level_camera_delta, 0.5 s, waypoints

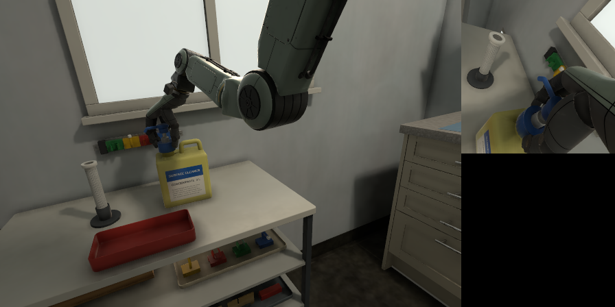R -231 198 730, 0 100 0, -91 0 41, 47, tips 20 22 149, 31 88 150, 8 88 150, -14 51 68. Camera 414, -3 33 94, 100 8 0

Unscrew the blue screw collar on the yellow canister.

R501499500500490500485t500507499i500495499m500496499r500501500
